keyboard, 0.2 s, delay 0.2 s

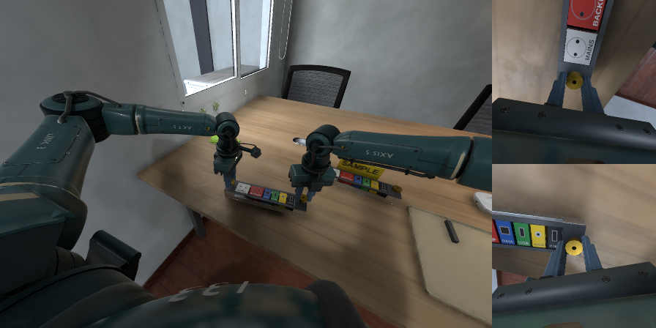R 180 412 328, 0 100 0, 100 0 4, 26. L -54 415 402, -1 100 0, -37 0 -93, 25. Base. Head 24 40. Camera 1227, 0 64 77, 100 0 0

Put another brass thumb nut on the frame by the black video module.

R> f1 x26 L> x25
